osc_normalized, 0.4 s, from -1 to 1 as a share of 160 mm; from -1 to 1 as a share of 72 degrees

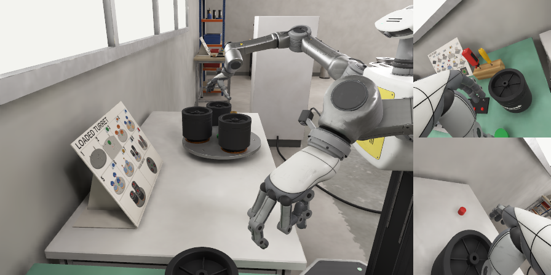R 641 -569 170, 0 0 -100, 59 -81 0, 104, tips 6 -39 115, 25 142 111, 7 143 112, -11 143 108. L 502 549 235, 0 0 -100, -84 -54 0, 71, tips 12 -8 134, 26 -94 135, 7 -94 136, -11 -44 71. Base. Camera 601 964 568, 6 -92 -38, -100 -6 0

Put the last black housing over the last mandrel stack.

[0.007, -0.005, -0.140, -0.010, -0.011, -0.072, -0.99, 0.006, 0.052, 0.046, 0.001, -0.050, 0.055, 0.000, -0.060, 0.058, 0.000, -0.051, 0.053, 0.000, 0.000, 0.000, 0.000, 0.000, 0.000, -0.37, 0.000, 0.000, 0.000, 0.000, 0.000, 0.000, 0.000, 0.000, 0.000, 0.000, 0.000, 0.000, 0.000, 0.000, 0.000]
